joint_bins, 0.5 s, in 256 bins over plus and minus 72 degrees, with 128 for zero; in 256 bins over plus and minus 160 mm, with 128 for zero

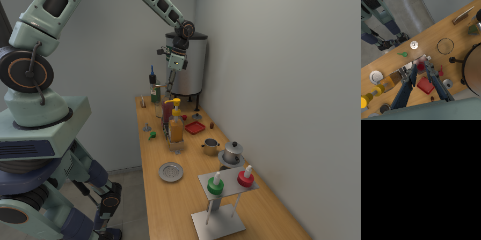R joints -41 36 -16 92 18 67 24, 430 273 209, -23 3 -97, 11 99 0, 26. Torso joints 409. Base. Camera 380 -491 510, 13 85 -52, 99 -13 4

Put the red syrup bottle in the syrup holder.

129 132 129 129 129 123 127 22 128 128 128 128
